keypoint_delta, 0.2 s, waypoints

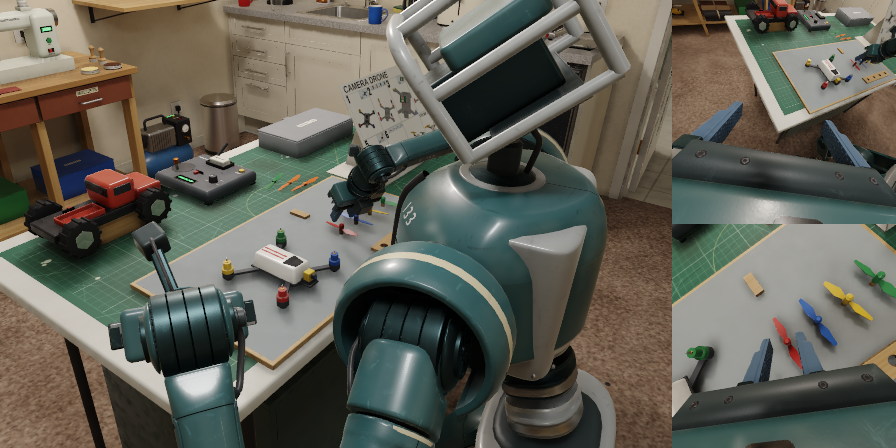R 22 604 1139, -29 81 51, 87 0 49, 34. L -168 405 501, -27 58 76, 94 1 33, 110. Base. Camera 674, 0 48 87, 100 -1 0

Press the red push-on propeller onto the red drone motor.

R500501500500500500501500499 L500500500 B500500500
